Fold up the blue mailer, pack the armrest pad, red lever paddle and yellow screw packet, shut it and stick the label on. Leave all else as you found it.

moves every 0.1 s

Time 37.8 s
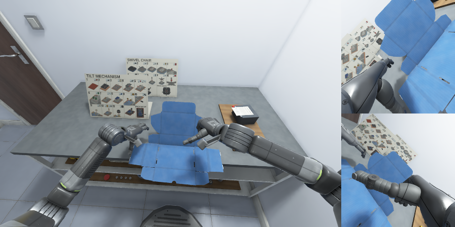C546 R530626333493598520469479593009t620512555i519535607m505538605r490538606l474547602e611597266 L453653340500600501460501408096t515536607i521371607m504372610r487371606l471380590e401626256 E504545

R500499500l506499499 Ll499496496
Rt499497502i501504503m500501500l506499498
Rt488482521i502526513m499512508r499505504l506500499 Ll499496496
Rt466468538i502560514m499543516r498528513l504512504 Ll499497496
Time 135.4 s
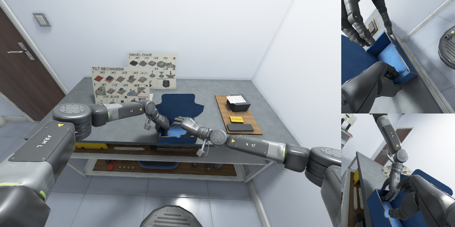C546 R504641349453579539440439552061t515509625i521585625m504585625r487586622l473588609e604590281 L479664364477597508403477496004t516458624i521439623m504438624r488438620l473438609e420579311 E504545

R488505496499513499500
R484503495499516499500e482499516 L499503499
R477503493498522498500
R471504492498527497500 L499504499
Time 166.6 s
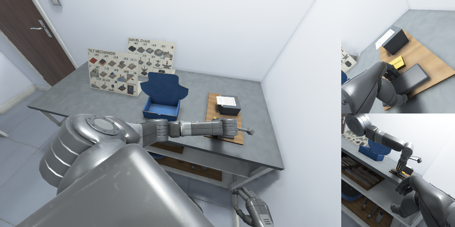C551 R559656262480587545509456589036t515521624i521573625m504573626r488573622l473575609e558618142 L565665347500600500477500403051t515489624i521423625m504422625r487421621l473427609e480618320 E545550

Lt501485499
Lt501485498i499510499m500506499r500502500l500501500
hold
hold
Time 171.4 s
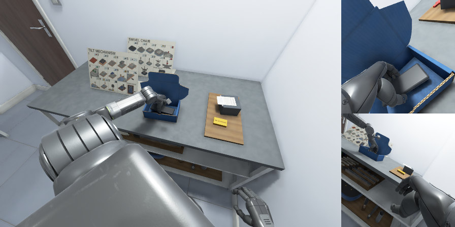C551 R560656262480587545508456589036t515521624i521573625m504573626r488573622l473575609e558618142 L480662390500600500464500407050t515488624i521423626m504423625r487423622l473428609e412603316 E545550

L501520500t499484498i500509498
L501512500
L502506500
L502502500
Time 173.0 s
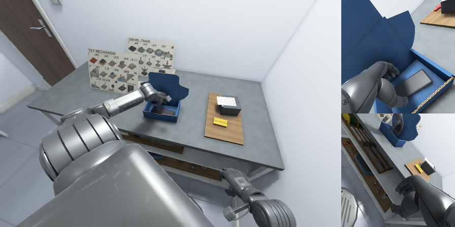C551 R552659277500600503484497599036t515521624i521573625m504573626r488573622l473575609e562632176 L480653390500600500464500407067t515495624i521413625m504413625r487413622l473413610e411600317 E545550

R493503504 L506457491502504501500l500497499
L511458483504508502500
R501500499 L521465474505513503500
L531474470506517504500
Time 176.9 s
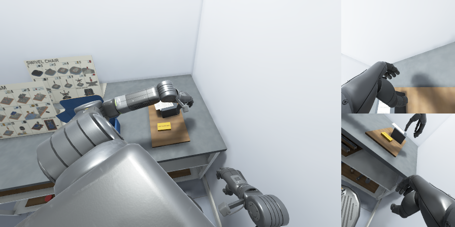C551 R551659277500600500485500599036t515521624i521573625m504573626r488573622l473575609e561633180 L513636366500599512421507439066t515494624i521413625m504412625r487412622l473412610e419599326 E545550

hold
R501500500
hold
hold
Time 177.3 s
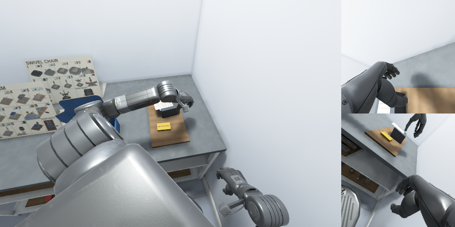C551 R551659277500600500485500599036t515521624i521573625m504573626r488573622l473575609e560633179 L513636366500599512421507439066t515494624i521413625m504412625r487412622l473412610e419599326 E545550

hold
L499496505499502503500t500503500i500497500m500497500r501497500l499495499
L496493511498505508500t500508500i500491500m500492500r501491500l499491497
L491488522496509512500t500513500i500487500m500487500r500488500l500491497
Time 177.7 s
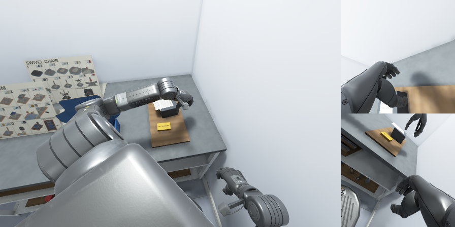C551 R551659277500600500485500599036t515521624i521573625m504573626r488573622l473575609e560633180 L513635368497599511420504440069t515495624i521411625m504411625r487411622l473410609e420597328 E545550

L486486531495512515500t500513499m500487500r500489500l500490495
L480485538495513514500i500495500r500491500l500493496
L476488541495513512500i500496499l499494497
L473492543496513508500
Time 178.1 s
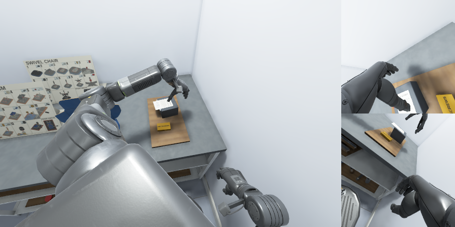C551 R551659277500600500485500599036t515521624i521573625m504573626r488573622l473575609e560633179 L503630383477597505411481457096t515509624i521398625m503397625r488396622l473401605e425589336 E545550

L472496543497512504500
L471501543499511499500
L472506542501510496500
L474512540503509493500
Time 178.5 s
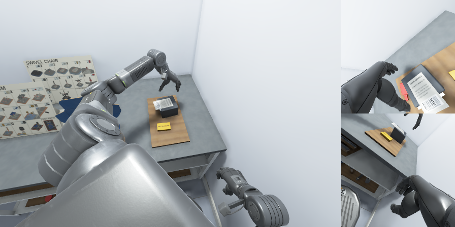C551 R551659277500600500485500599036t515521624i521573625m504573626r488573622l473575609e560633179 L491630402478597507406480473096t515510624i521396625m503396625r488395622l472398603e427586338 E545550

L479517536505508490500
L485523529507507487500
L491525522509506486500
L496521514508504488500
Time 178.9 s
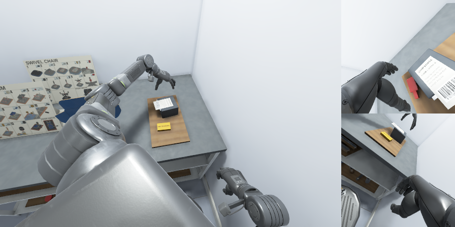C551 R551659277500600500485500599036t515521624i521573625m504573626r488573622l473575609e560633179 L484639415497599516402500483096t515510624i521396624m503396625r488395622l472398603e429591337 E545550

L499515507506502492500
L501507502503501496500
L501502500
hold
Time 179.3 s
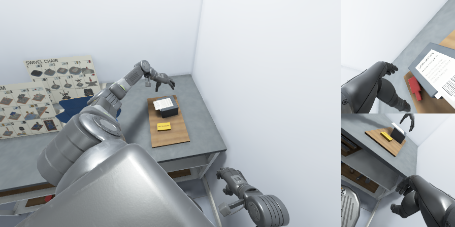C551 R551659277500600500485500599036t515521624i521573625m504573626r488573622l473575609e560633179 L484644418505598522402508485096t515510624i521396624m503396625r488395622l472398603e430594336 E545550

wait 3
L500498499
hold
L500498499
hold
hold
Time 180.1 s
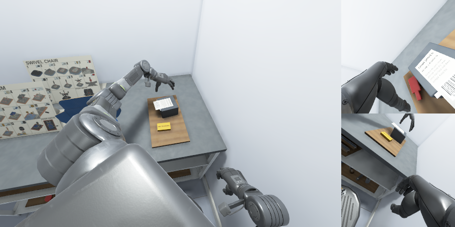C551 R551659277500600500485500599036t515521624i521573625m504573626r488573622l473575609e560633179 L484644418505598521402508485096t515510624i521396624m503396625r488395622l472398603e430594335 E545550

hold
L502506499500503501500
L503514500500506502500
L504522500500507503500
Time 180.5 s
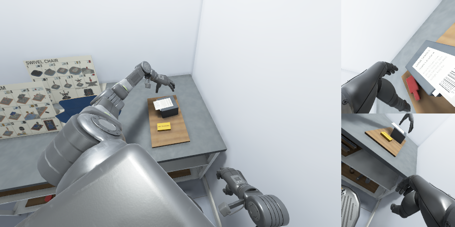C551 R551659277500600500485500599036t515521624i521573625m504573626r488573622l473575609e561633179 L485648418504598521401507490096t515510624i521396624m503396625r488395622l472398603e433595336 E545550

L504527501500507503500
L503529500
L501526499
L500523499
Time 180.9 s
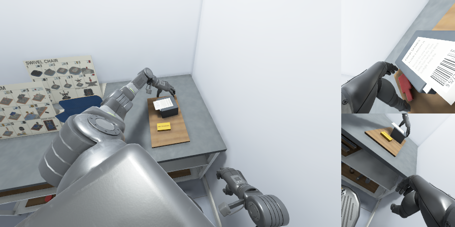C551 R551659277500600500485500599036t515521624i521573625m504573626r488573622l473575609e560633179 L485660418503598521400504495096t515510624i521396624m503396625r488395622l472398603e440597337 E545550

L501518499
L501512499
L500507500
L500502500
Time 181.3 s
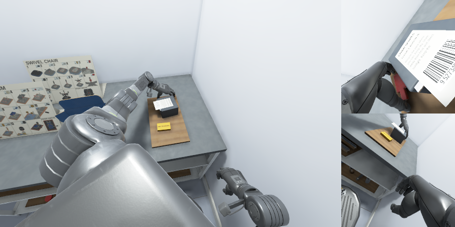C551 R551659277500600500485500599036t515521624i521573625m504573626r488573622l473575609e560633179 L485665418503598521400504495096t515510624i521396624m503396625r488395622l472398603e445598338 E545550

L501500499
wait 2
Lt500492501i500508501m501505500r500504500l500504502
hold
Lt500493501r500504500l500504502
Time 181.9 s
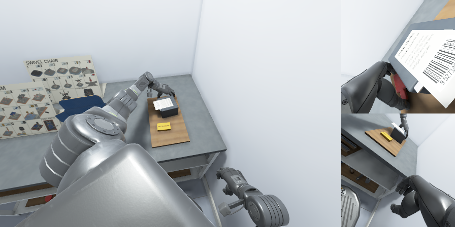C551 R551659277500600500485500599036t515521624i521573625m504573626r488573622l473575609e560633179 L485665418503598521400504495091t515506624i521401625m504399625r488398622l472400605e445598338 E545550

Lt501495500i500505500m500505500r500504500l500505502
Lt501498500i500502500r500504500l500505502
Lt501500500i500499500m500505500r500504500l500505502
Li500499500m500505500r500504500l499506501
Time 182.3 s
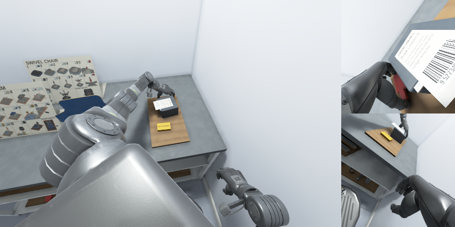C551 R551659277500600500485500599036t515521624i521573625m504573626r488573622l473575609e560633179 L485665418503598521400504495084t515503624i521404625m504404625r488403622l473410609e445598338 E545550

Lt500494501i500503500m500501500r500507500l499498500
Lt500487501i500507501m500501500
Lt500481501i500509501m500502500
Lt501482501m500503500
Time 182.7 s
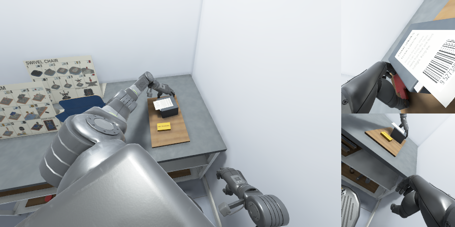C551 R551659277500600500485500599036t515521624i521573625m504573626r488573622l473575609e560633179 L485665418503598521400504495082t514501624i521405625m504404625r488410622l472408608e445598338 E545550

Lm500505500
Li499509501
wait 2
L501497499
L501491499
L500482499
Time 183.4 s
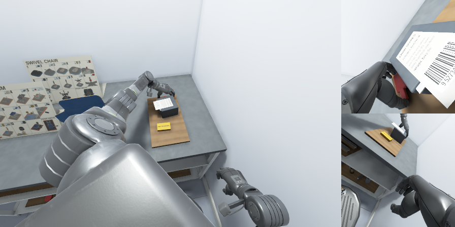C551 R551659277500600500485500599036t515521624i521573625m504573626r488573622l473575609e560633179 L485663418503598521400504495081t515501624i521405625m504404625r488410622l472408608e444598338 E545550

L500470499
L500458499500501500500
L504451495498504500500
L509448489495508501500
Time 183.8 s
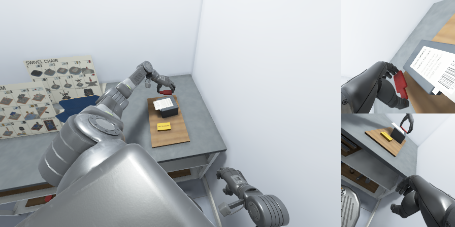C551 R551659277500600500485500599036t515521624i521573625m504573626r488573622l473575609e561633179 L486646417504598519400504499081t515501624i521405625m504404625r488410622l472408608e437595338 E545550

L515452478491512501500
L520459466489516501500
L524471456489518500500e499494503
L526482449491517499500e494501498
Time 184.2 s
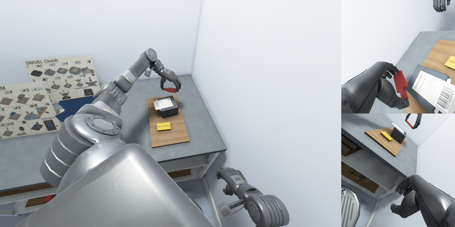C551 R551659277500600500485500599036t515521624i521573625m504573626r488573622l473575609e560633179 L495631401505600504402504521081t515501624i521405625m504404625r488410622l472408608e436590340 E545550

L526492444493516498500e491508493
L526499442495515498500e489512489
L526504442497513497500e489513488
L525507442499512497500
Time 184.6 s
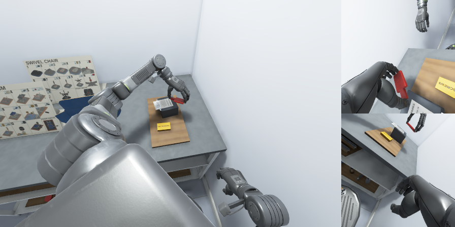C551 R551659277500600500485500599036t515521624i521573625m504573626r488573622l473575609e560633179 L506631377508600498409508541081t515501624i521405625m504404625r488410622l472408608e431594336 E545550

L525508441501512497500
L525508441503512496500
L525505442506512496500
L524500446509512496500
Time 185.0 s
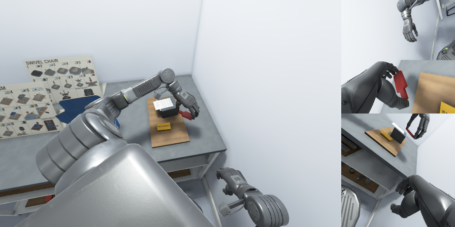C551 R551659277500600500485500599036t515521624i521573625m504573626r488573622l473575609e560633179 L516634353513599503418509557081t515501624i521405625m504404625r488410622l472408608e427599331 E545550

L521496454510511496500
L515495467509508497500
L509495482506504498500
L504497493
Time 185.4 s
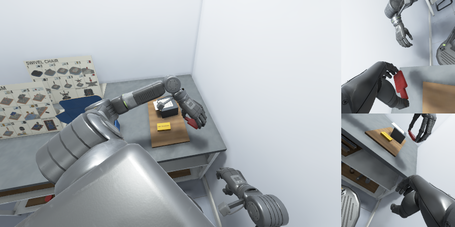C551 R551659277500600500485500599036t515521624i521573625m504573626r488573622l473575609e560633180 L521632341517598513424504565081t515501624i521405625m504404625r488410622l472408608e426601329 E545550

L502499498500501500500
hold
hold
B499501503
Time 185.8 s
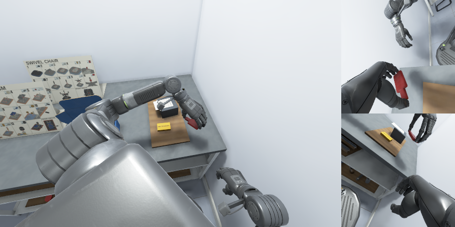C551 R551659277500600500485500599036t515521624i521573625m504573626r488573622l473575609e560633179 L522632341517598513425504566081t515501624i521405625m504404625r488410622l472408608e427601329 E545550

Lt500485501 B496505513
B491511528
B486516542
B482520554
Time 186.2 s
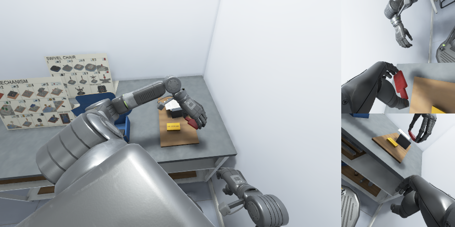C551 R550660277500600500485500599036t515521624i521573625m504573626r488573622l473575609e560633178 L521632341517598513425504566081t514501624i521405625m504404625r488410622l472408608e429601330 E545550

B479523562
B477526569
B476526571
B476526571
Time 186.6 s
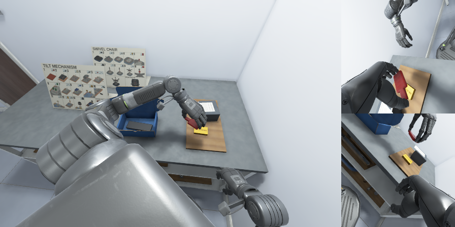C551 R551659277500600500485500599036t515521624i521573625m504573626r488573622l473575609e561633177 L521632341517598513425505566081t514501624i521405625m504404625r488410622l472408608e432601331 E545550

B477525569
B480522561
B483519552
B487515541
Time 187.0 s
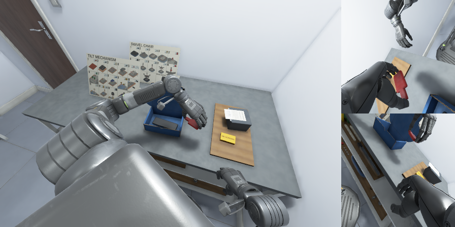C551 R551659277500600500485500599036t515521624i521573625m504573626r488573622l473575609e562633178 L522632341517598513425505566081t514501624i521405625m504404625r488410622l472408608e431601330 E545550

B491510528
B496505513
B499503507
B499507515
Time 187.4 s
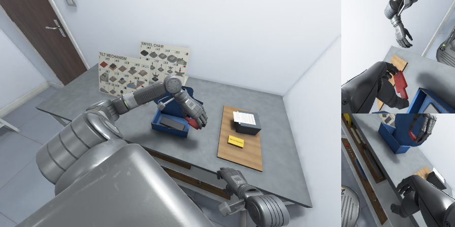C551 R551660277500600500485500599036t515521624i521573625m504573626r488573622l473575609e560633179 L522632341517598513425504566081t514501624i521405625m504404625r488410622l472408608e428601330 E545550

B498514530
B496521544
B494526555
B494530564
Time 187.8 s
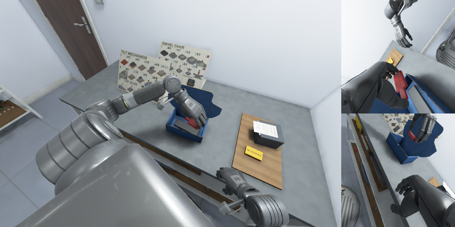C551 R551659277500600500485500599036t515521624i521573625m504573626r488573622l473575609e560633177 L521632341517598513425504566081t514501624i521405625m504404625r488410622l472408608e430601330 E545550

B493533570
B493533572
B493533571
B493531568
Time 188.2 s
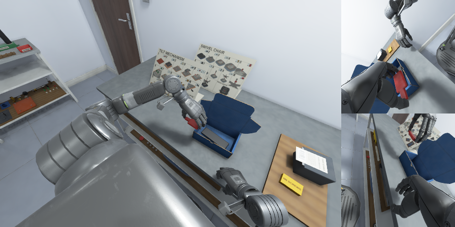C551 R551659277500600500485500599036t515521624i521573625m504573626r488573622l473575609e560633176 L521632341517598513425505566081t514501624i521405625m504404625r488410622l472408608e431601330 E545550

B494528560
B495524552
B496519541
B498513527
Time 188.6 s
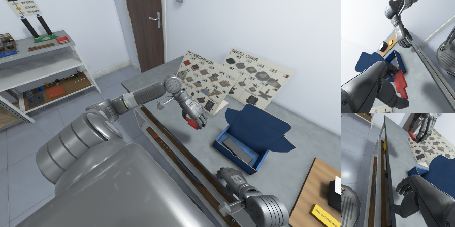C551 R551659277500600500485500599036t515521624i521573625m504573626r488573622l473575609e561633178 L522632341517598513425505566081t514501624i521405625m504404625r488410622l472408608e429601329 E545550

L502499499 B499506513
hold
hold
hold
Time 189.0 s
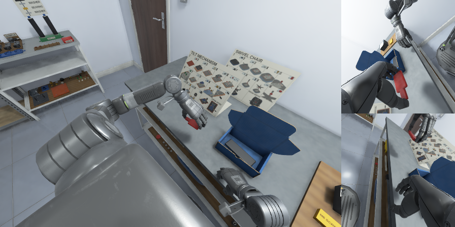C551 R551659277500600500485500599036t515521624i521573625m504573626r488573622l473575609e560633179 L522632341517598513425504566081t514501624i521405625m504404625r488410622l472408608e427601330 E545550

hold
hold
hold
hold
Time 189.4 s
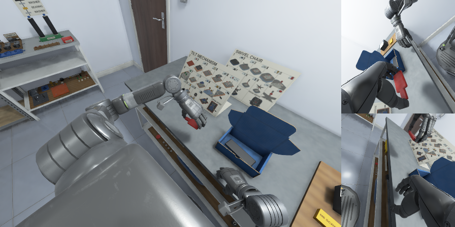C551 R551659277500600500485500599036t515521624i521573625m504573626r488573622l473575609e560633179 L522632341517598513425505566081t514501624i521405625m504404625r488410622l472408608e427601329 E545550

hold
L509500497500501501500
L519501494499502502500
L533501489499503503500
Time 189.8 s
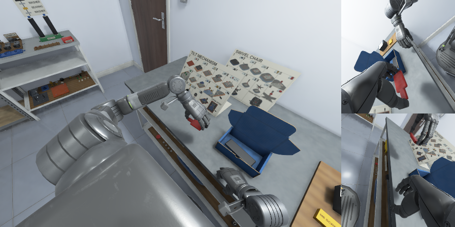C551 R551659277500600500485500599036t515521624i521573625m504573626r488573622l473575609e560633180 L527633340515598512426504567081t514501624i521405625m504404625r488410622l472408608e431603330 E545550

L546501484499503503500
L553501481500503503500
L556502480500503502500
L555504480500503500500
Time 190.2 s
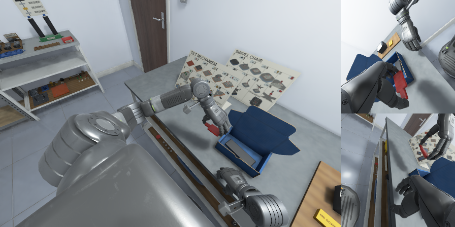C551 R551659277500600500485500599036t515521624i521573625m504573626r488573622l473575609e560633179 L548634332512599510429501571081t514501624i521405625m504404625r488410622l472408608e453608332 E545550

L554507479
L553511480501501498500
L553514482501501497500
L551517484501501497500
